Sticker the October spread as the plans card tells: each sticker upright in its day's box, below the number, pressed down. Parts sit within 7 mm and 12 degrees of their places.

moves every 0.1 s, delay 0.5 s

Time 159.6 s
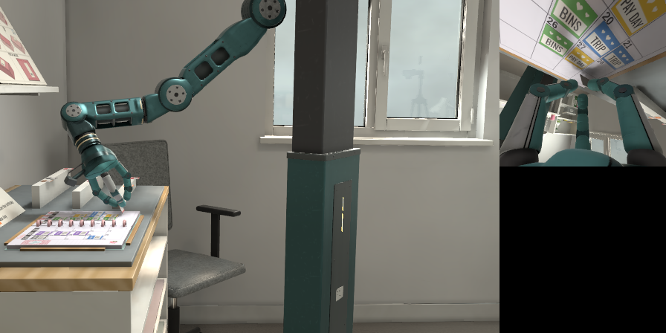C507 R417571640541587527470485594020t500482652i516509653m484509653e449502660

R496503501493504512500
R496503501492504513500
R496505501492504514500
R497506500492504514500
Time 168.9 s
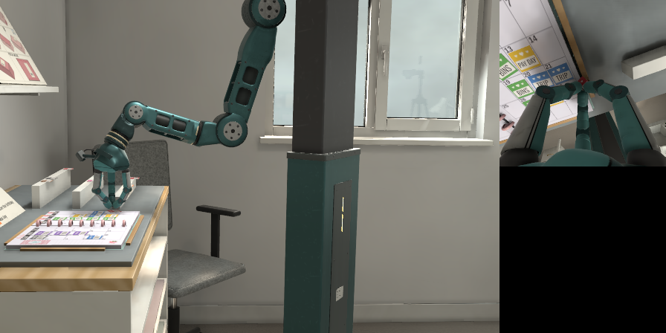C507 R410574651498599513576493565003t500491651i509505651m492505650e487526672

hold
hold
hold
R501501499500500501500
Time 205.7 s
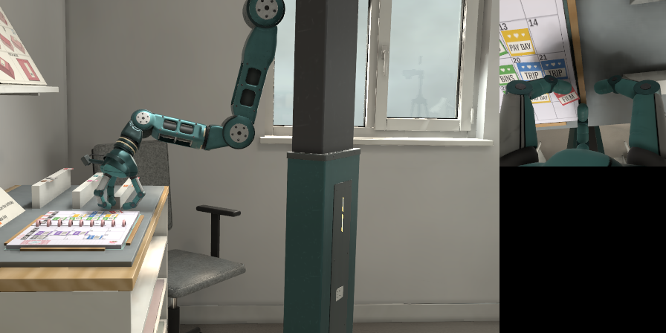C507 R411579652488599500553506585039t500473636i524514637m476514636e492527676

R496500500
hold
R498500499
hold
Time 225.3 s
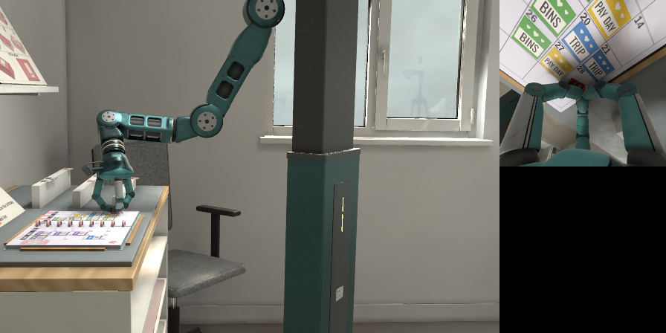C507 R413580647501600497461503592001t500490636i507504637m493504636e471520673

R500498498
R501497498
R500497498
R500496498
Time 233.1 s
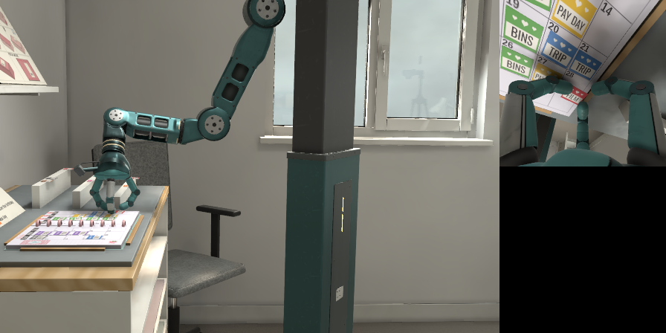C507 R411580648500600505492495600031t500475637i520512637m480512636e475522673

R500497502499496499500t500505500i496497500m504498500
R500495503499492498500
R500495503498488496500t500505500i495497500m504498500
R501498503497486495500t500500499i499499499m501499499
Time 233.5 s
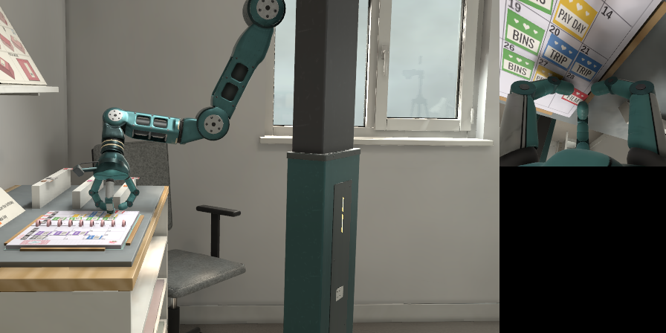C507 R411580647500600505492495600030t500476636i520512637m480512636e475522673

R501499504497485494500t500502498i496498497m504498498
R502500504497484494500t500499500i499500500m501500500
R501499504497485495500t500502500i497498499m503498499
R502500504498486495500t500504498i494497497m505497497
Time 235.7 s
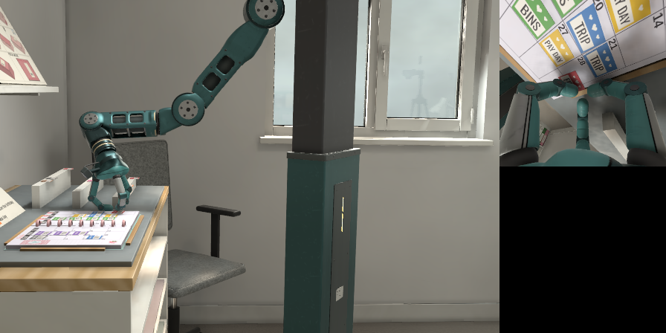C507 R413580651516599500445509583017t500483637i514508636m486508636e458512673

R503500500
hold
hold
R500499500500500499500
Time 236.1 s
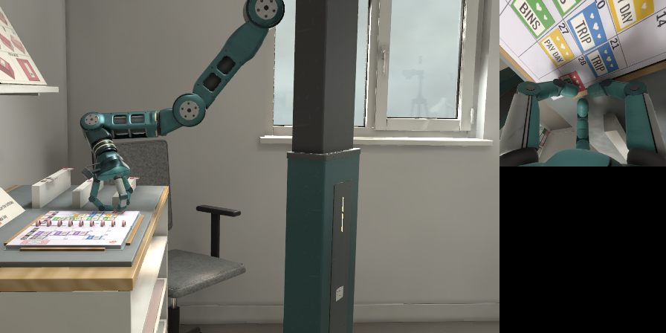C507 R414580651516599500445509583017t500483637i514508636m486508636e459513673

R500498499
R500498499501501499500
R500498499
R499497499501501500500
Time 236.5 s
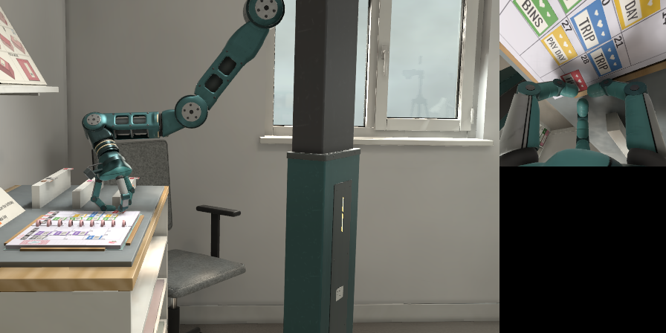C507 R415580651516599500445509583017t500483637i514508636m486508636e460513673

hold
R500498499500501500500
R500498499500502500500i500500499
R500498499
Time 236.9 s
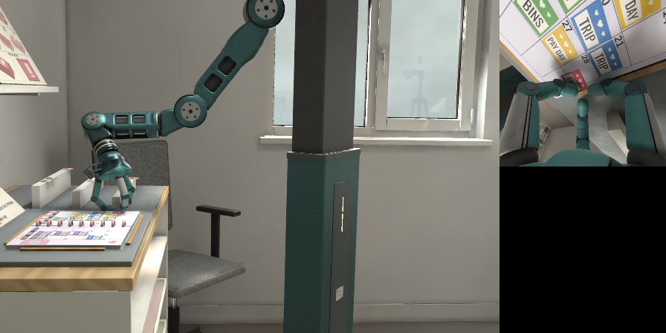C507 R415580651518598500446509584017t500483637i515509637m486508636e460513673

R500498499500500501500
R500499499500500501500
hold
hold
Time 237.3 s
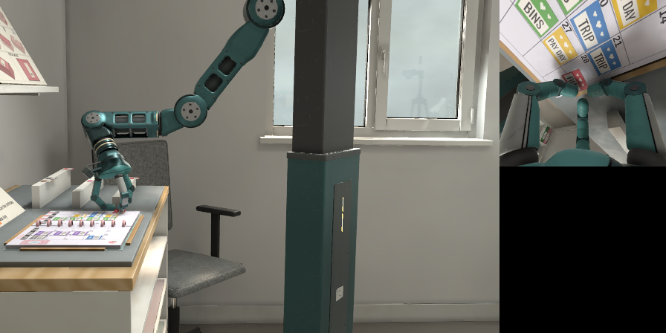C507 R415579651518598501448509585017t500483637i515508637m486508636e460513673

R501499499500502501500
R501500499500504502500
R501500499501505504500
R501501498501506507500
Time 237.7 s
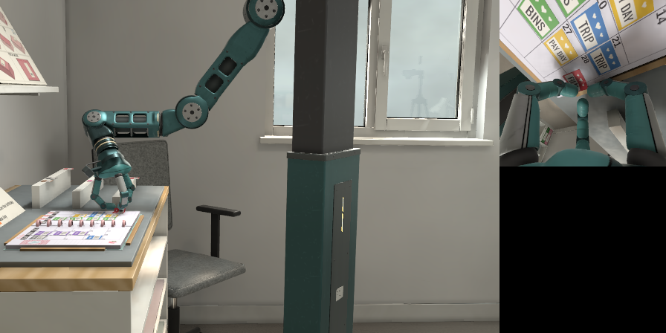C507 R415579650517599501448508585017t500483637i514508636m486508636e461514673

R502501498501507508500
R502500498500507508500
R501500498500505506500
hold
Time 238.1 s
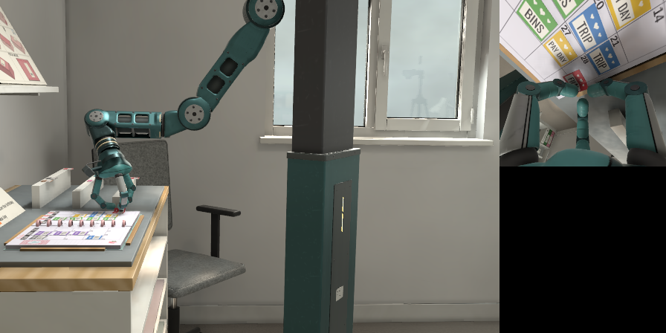C507 R415579650514599500452506588017t500483637i515508636m486508636e464516673

hold
hold
R501501500501502502500
R501501499501504505500
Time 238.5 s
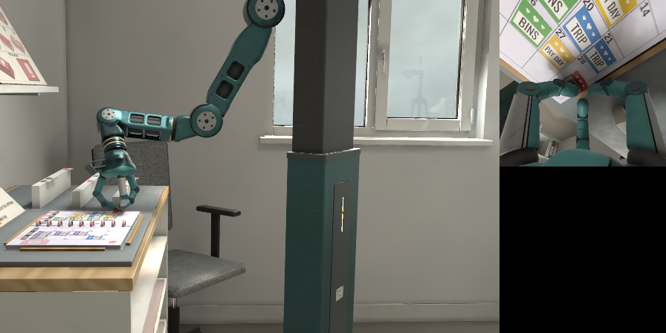C507 R415579650503600500460501592017t500483637i515509636m486508636e472520674

R501501498501504507500i499500501
R501501498501504507500
R502501499502505507500
R501502499502505507500
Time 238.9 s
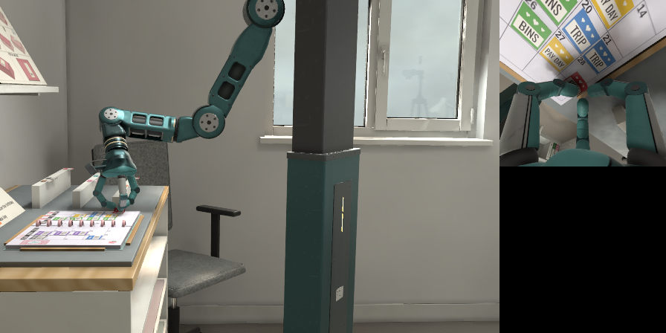C507 R415579649501600501462499592017t500483637i515508636m486508636e473521674

hold
R501501499
hold
hold
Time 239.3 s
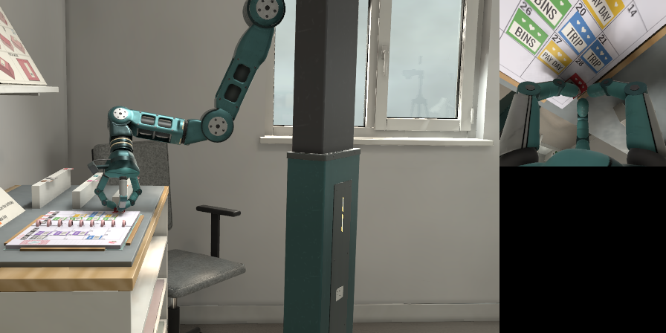C507 R415579649491600503469494595017t500483637i515509637m486508636e480524674

R501502499501502503500
R501502499502504505500
R502502498502504505500
R502502498501504505500
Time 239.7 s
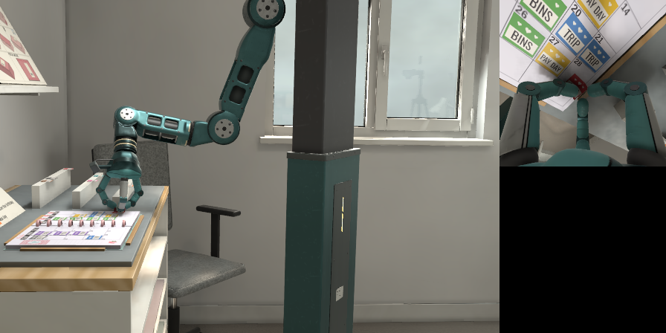C507 R415579649487599505471492595017t500483637i515509637m486508636e482524674

R501502498501505505500
R501502498501506504500
hold
hold
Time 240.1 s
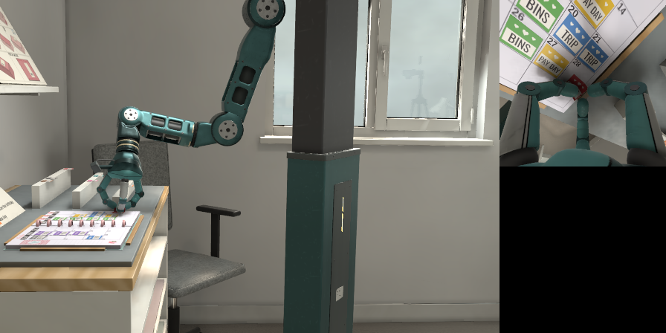C507 R415579649482598507476488596017t500483637i515509637m486508636e485526674

hold
R500502499501503501500i498499499
R500503499502506502500
R500503498501508502500
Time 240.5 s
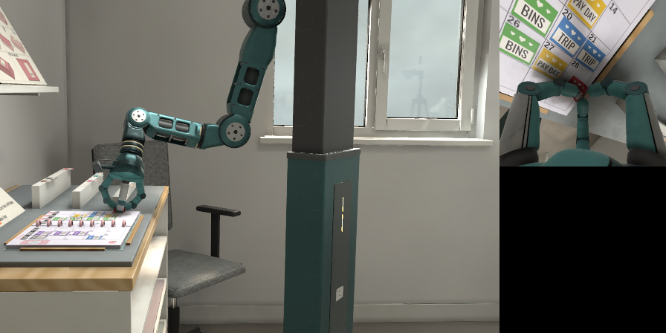C507 R415579648476597510484486598017t500483637i515509637m486508636e489527674

R500502498501509502500i498499500
R500502498500509502500
R500502499499508501500
R500502499499506500500
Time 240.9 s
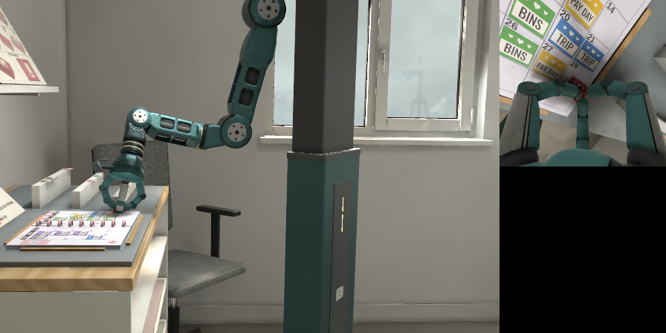C507 R415579648475596512488485598017t500484636i515509636m486508636e491527674

Rt500498501
R500502500m499501501
Ri501501500
hold
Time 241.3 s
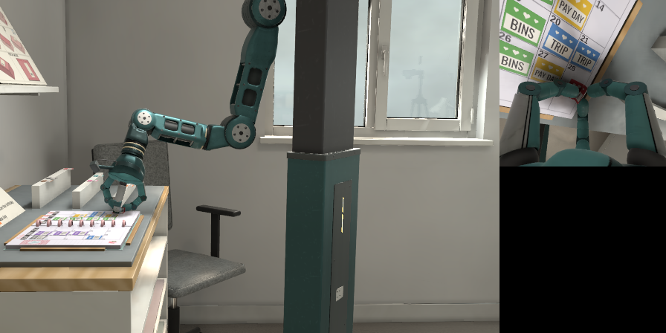C507 R414579648474596515501485599015t500484636i514508636m486508636e493527674

R500502501498500496500
R500501502495501493500m498501502
R500501501494501491500t500498502
R500502501494501490500
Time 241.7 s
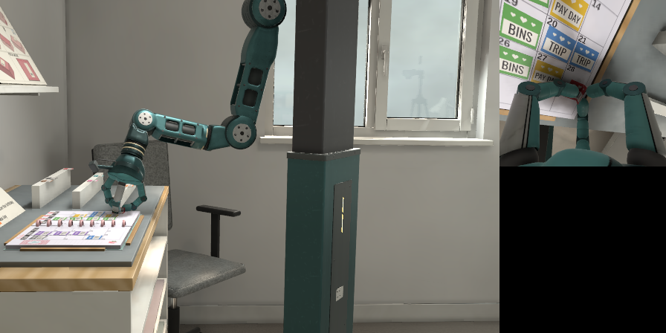C507 R414579647475596515504485599015t500484636i513508636m486508636e493527674

R500502501494500490500
R501502500494500491500m500500499
R501502500494500492500i500500501
R500502500495500493500t500501500i500500502m501499499
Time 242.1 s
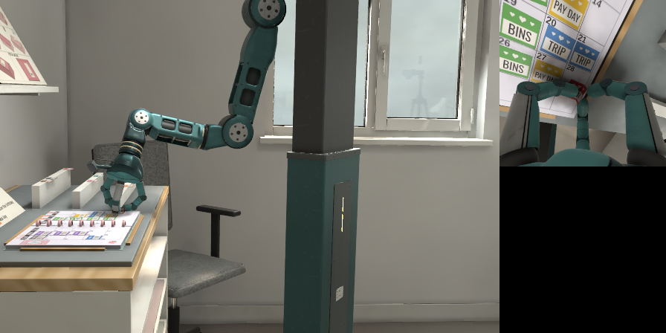C507 R415580648483598509503491600017t500483637i514508636m485509637e489527674

R500502500497500495500
Rt500501499
Ri501501502
Ri501501502
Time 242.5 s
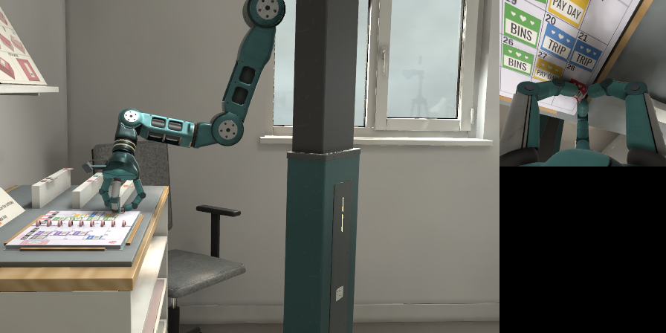C507 R415580648496600500503500600019t500482637i514508635m485509637e483525675

hold
R501501499
R501501498t500503500m503498500
Rt500505500i501500500m505497500
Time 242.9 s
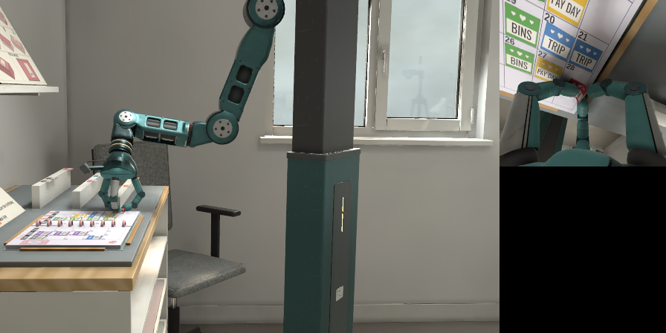C507 R415580648500600497503503600017t500483637i514508636m485509637e481524675

Rt500505500i500500499
Rt500505500m504498500
R498501500t500504500m504497500
Rt500505500m505497500
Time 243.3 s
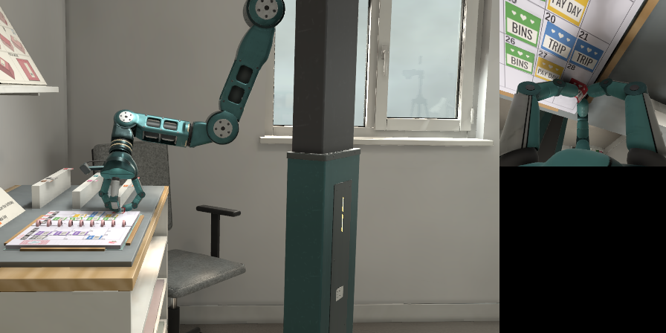C507 R415580647500600497503503600016t500484637i515509637m486508636e482524675

Rt500502500
Rt500499499m505497499
Rt500499499m506497498
Rt500503498i498499499m503498497
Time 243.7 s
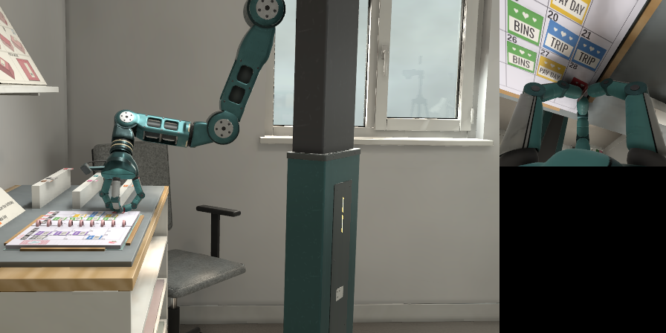C507 R416580647500600497503503600010t500490637i515508636m489506637e482524675

Rt500505498i496498498m505497496
hold
Ri497498498
Rt500504498
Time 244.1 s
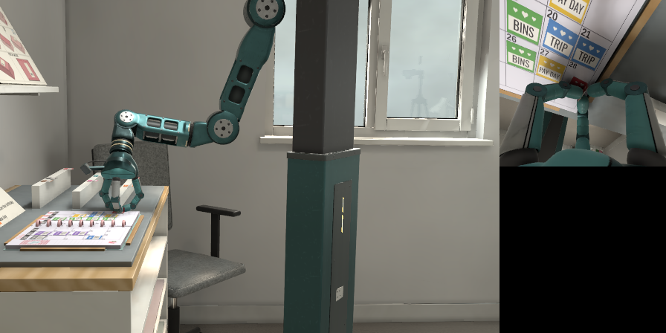C507 R416580647500600497503503600008t500490637i515508636m492505637e482524675

hold
hold
R499500500
R499498500
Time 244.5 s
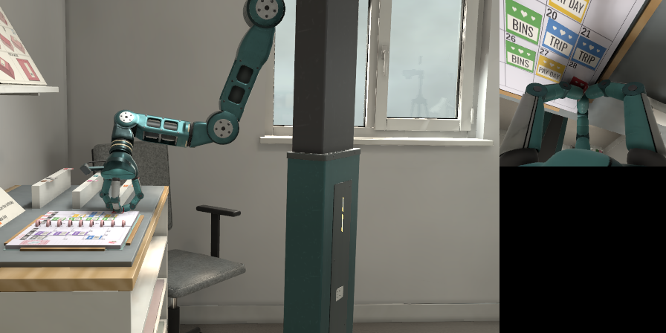C507 R416580647500600497503503600004t500491636i511506634m492505637e482524675

R499497499
R499497499
R500498499
R500497499
R500497499
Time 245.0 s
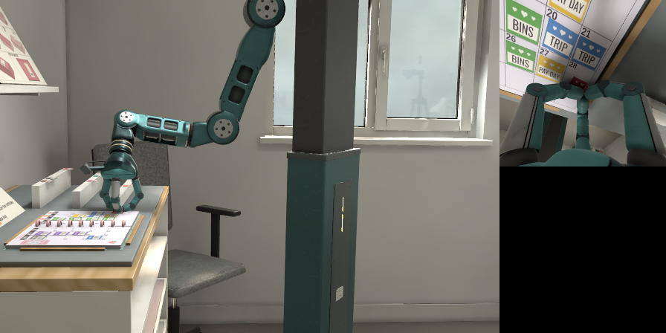C507 R416580647500600497503503600004t500492636i511506634m492505637e482524675

R500497498
R500497498
R500497498
R500497498
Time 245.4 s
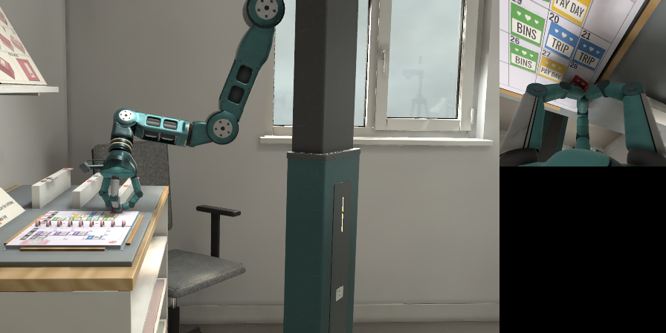C507 R415579647500600497503503600003t500492636i511506634m492505637e481524675

R500497498
R500497498
R500496497
R500495496
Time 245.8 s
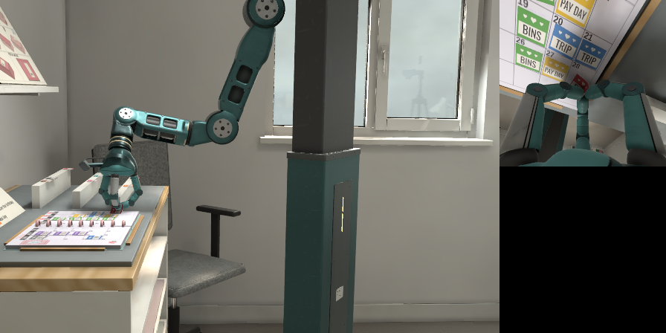C507 R415577646500600497503503600003t500492636i511506634m492505637e481524675

R500495496
R500495497
R500495497
hold
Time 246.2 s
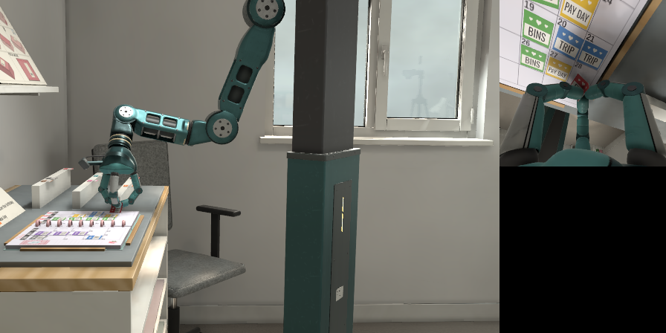C507 R415576645500600497503503600003t500492636i511506634m492505637e481524674

hold
hold
R498500500501496500500
R496501500501491500500
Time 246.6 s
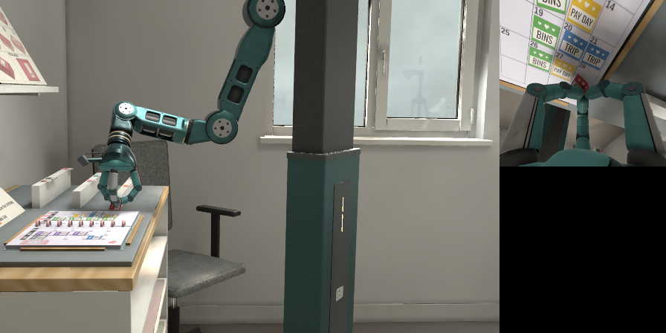C507 R415574643500600497503503600003t500492636i511506634m492505637e480524674

R495501500501490500500
R495502500501491500500
R497504500501494500500
R498506500501497500500
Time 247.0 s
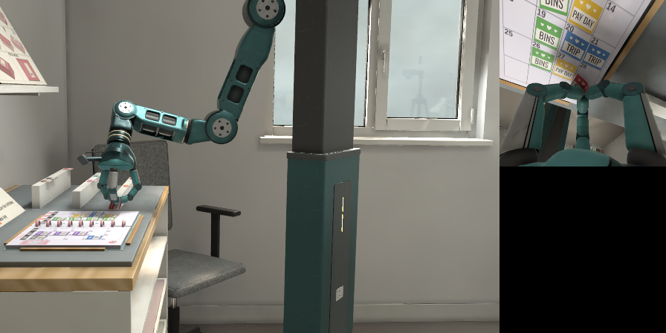C507 R415574643500600498501502600003t500492636i511506634m492505637e480524673

hold
R500502500
hold
hold
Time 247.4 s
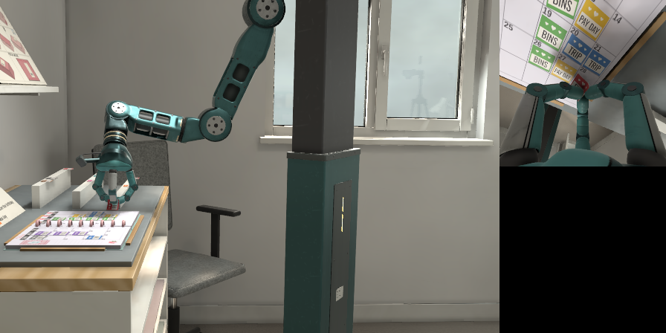C507 R413575643500600499488501599003t500492636i511506634m492505637e476522673

R500502501
R500504502
R500505502501500500500
R499504502502500500500
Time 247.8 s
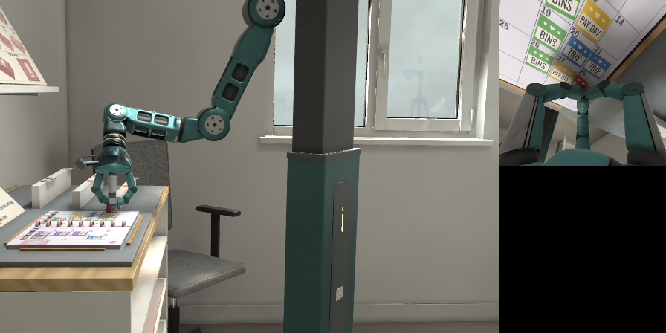C507 R413576643500600500487500599003t500492636i511506634m492505637e475522672

R499503502502500500500
R500504501502500500500
R500504501503500501500
R500504500503500501500
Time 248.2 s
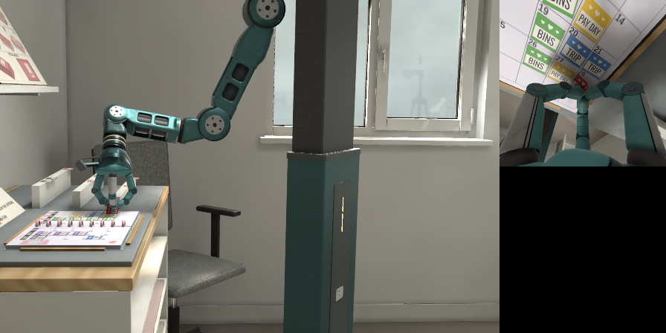C507 R413577644500600500487500599003t500492636i511506634m492505637e475522673

R501503500503500500500
R500503500503500500500
R500502500
R500502500501500500500
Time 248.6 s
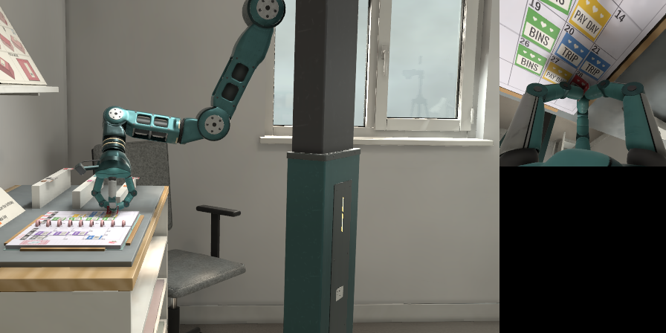C507 R412579645500600504487496599003t500492636i511506634m492505637e475522672

R500503500501500500500
hold
hold
R500503500
